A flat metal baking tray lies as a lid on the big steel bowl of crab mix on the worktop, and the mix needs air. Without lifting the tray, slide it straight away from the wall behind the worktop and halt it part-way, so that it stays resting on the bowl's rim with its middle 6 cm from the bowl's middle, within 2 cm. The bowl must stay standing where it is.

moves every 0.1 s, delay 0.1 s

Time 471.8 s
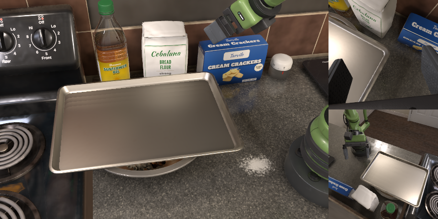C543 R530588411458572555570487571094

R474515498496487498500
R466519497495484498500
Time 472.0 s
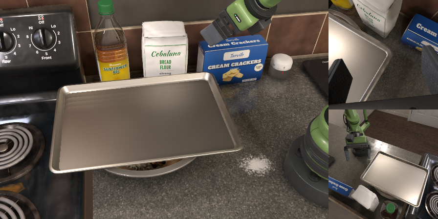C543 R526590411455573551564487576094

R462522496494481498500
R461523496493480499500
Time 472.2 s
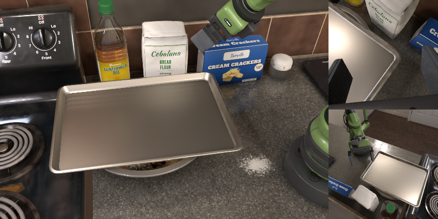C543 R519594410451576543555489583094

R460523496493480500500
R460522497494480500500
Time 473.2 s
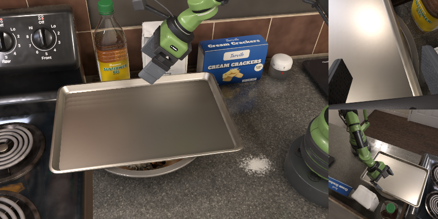C543 R484614408436577494496504600094

R480511498500489503500
hold
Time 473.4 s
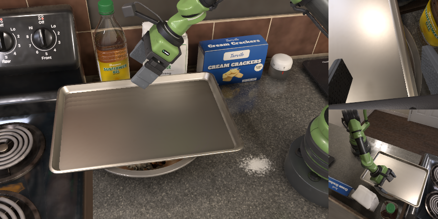C543 R480617408436576489488503599094

hold
hold
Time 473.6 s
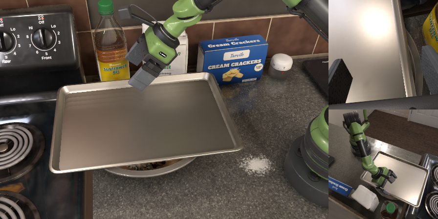C543 R479617408435575488486503599094

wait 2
R499508500
R499516499501499500500
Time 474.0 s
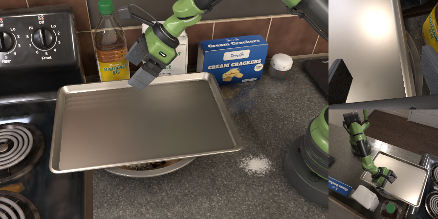C543 R479617408435575488486503599094

R499522499
R500521499
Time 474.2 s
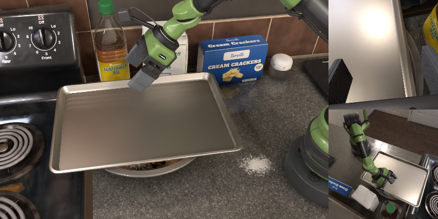C543 R479620408435575488485503599094

R500517499
R501512498
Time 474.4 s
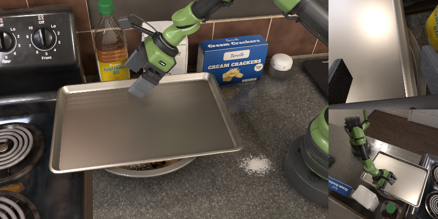C543 R479624407435575488485503599094

R501507497
R501503496
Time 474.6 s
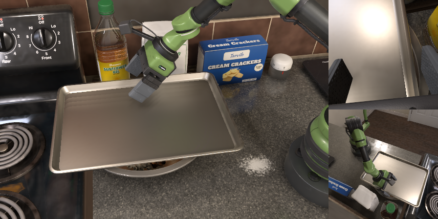C543 R479626407435575488485502599094

R501501495
R501500495
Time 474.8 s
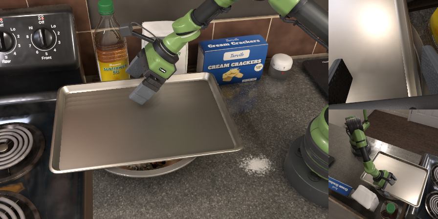C543 R479627406435575488485503599094

R501500495
R501500494
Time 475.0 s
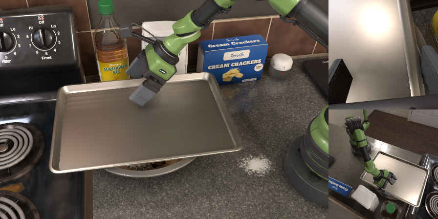C543 R479627405435575488485502599094

R501500494
R501500493
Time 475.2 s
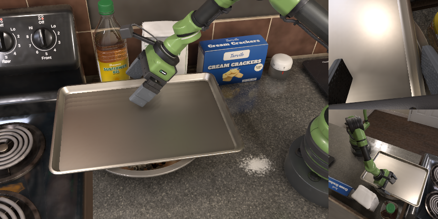C543 R479627404435575489485502599094

R501500494
R501500493499500499500
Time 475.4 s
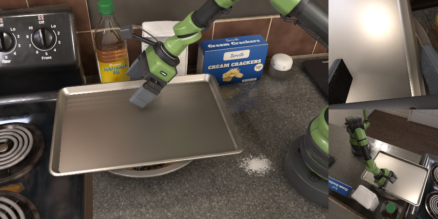C543 R479627403435575489485502599094

R501500494
R501500494
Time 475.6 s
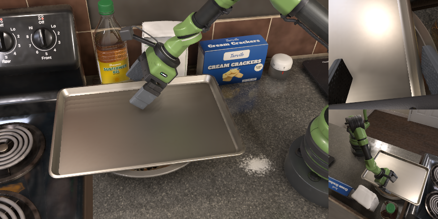C543 R479627402436576488485503599094

R501500494500500500500
R501500494
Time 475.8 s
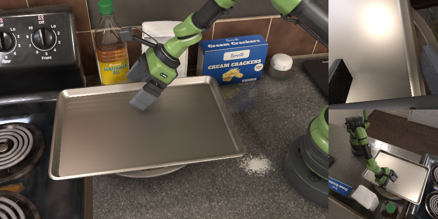C543 R480627401436576488485503599094

R501500494
R501500494
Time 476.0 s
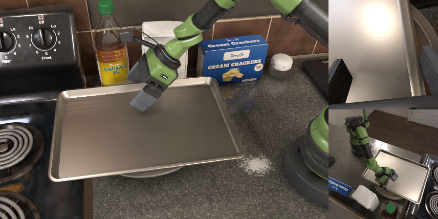C543 R480627400436576488485503599094

R501500494
R501500494
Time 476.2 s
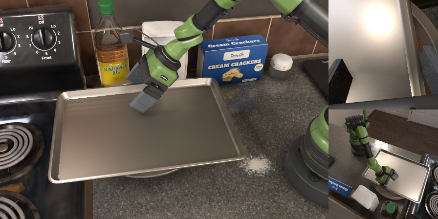C543 R480627399436576489485503599094

R501500494
R501500494
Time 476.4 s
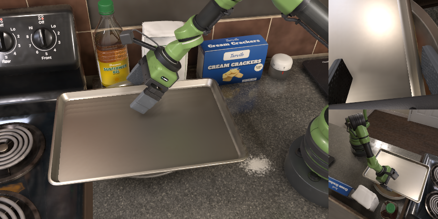C543 R480626398436576488485503599094

R501500494
R501500494
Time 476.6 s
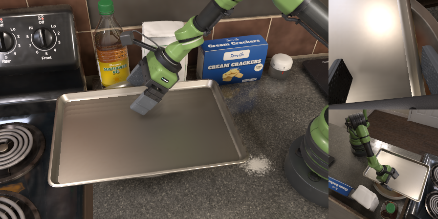C543 R480627398436576489485503599094

R501500494
R501500494
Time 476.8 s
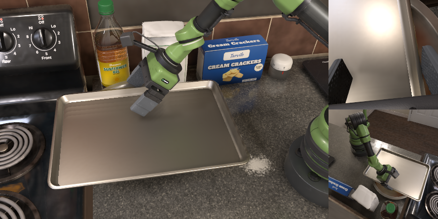C543 R480627396436576488485503599094

R502501494
R502501494
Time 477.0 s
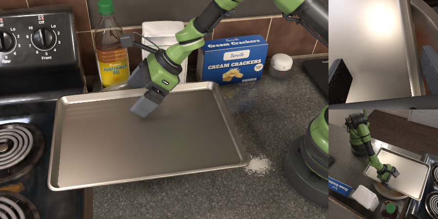C543 R480626395436576488485502599094

R501500494
R501500494
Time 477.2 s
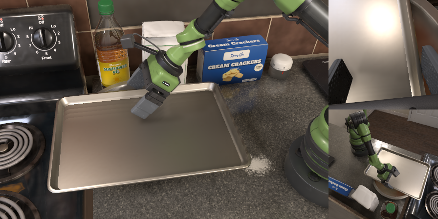C543 R481627394436576489485502599094

R501500494
R501500494
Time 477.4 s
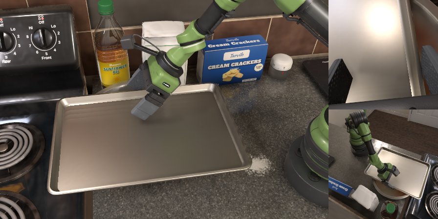C543 R481627394436576489485502599094

R501500494
R501500494
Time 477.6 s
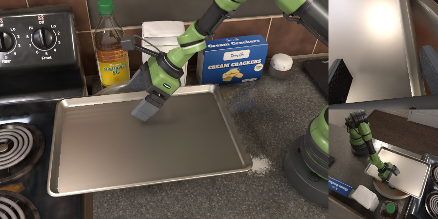C543 R481627393436576489485502599094

R501500494
R501500494
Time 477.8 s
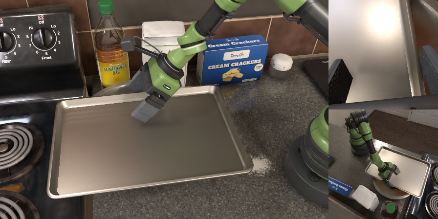C543 R481627392436576489485502599094

hold
hold
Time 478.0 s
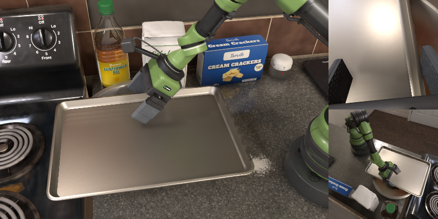C543 R481627391436576488485503599094

R500500499
hold
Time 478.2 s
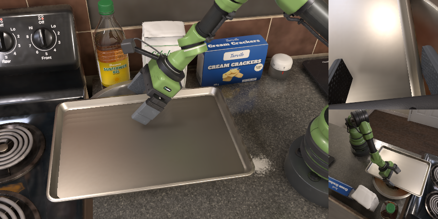C543 R481627390436576488485503599094

hold
R500498502
R500494505
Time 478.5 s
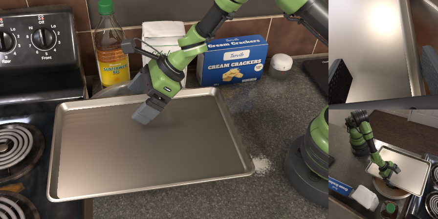C543 R481626390436576488485503599094

R502482506
R505469504
